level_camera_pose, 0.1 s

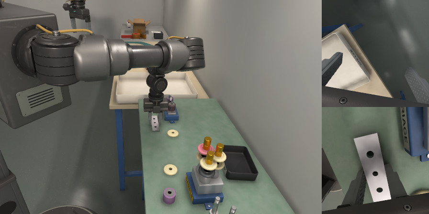R 4 605 869, 0 100 0, 99 0 12, 34. L -412 282 1218, 0 100 0, -81 0 58, 110. Base. Camera 619, 3 51 86, 100 -6 0
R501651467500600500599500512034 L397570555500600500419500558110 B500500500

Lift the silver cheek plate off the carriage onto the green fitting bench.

R501651467500600500599500512056 L397571555
